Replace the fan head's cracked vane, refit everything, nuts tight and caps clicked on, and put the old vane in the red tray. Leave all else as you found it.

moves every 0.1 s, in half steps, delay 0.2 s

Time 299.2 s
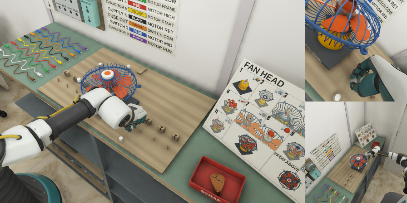C546 R482667384499600500537500593005t515536625i524555625m506557625r490541558l479540552e414601313

R513402548r500502499
R509404552500502498500i498495498
R507422562500500496500t501511497
R507442578502496494500
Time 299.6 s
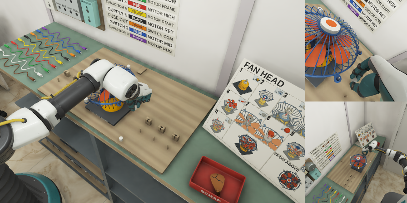C546 R486647393497600499539502592005t515537624i524555625m506557626r490543556l478541551e418599321

R505470580502492496500
R503492568
R499502546500496498500
R498502518
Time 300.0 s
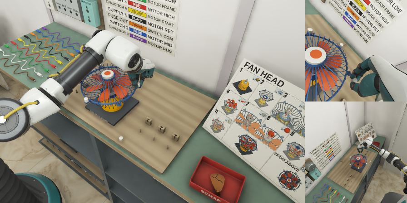C546 R488637409499600501536500593005t515536624i523555625m506557626r490543556l478541551e417603342

hold
hold
R496496498
hold
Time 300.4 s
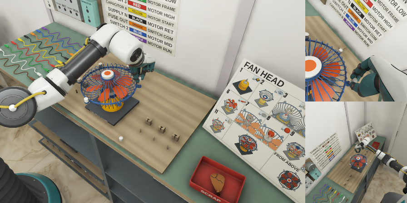C546 R488638413500600500535500594005t515536624i523555625m506557626r490543556l478541551e416604345

R496498502
R496508500
R496518498
R496518496
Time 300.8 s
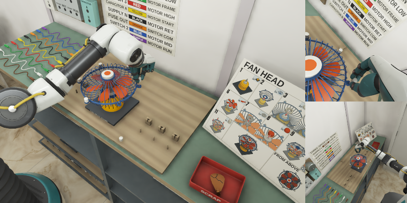C546 R488639413500600501535499594005t515536624i523555625m506557626r490543556l478541551e416604346

R496510498
R496506500
R496506500
R496504500m499493496
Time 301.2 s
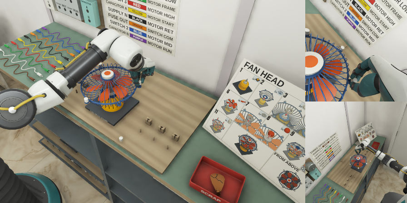C546 R488643413500600501535499594005t515536624i523555625m506557626r490543556l478541551e415605346

hold
hold
hold
Rt501512496m500495498
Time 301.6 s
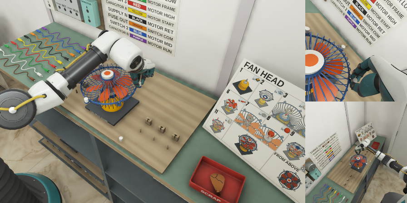C546 R488644413500600501535499594005t515536625i523555625m506556625r490543556l478541551e415606346

hold
R496494496
hold
hold
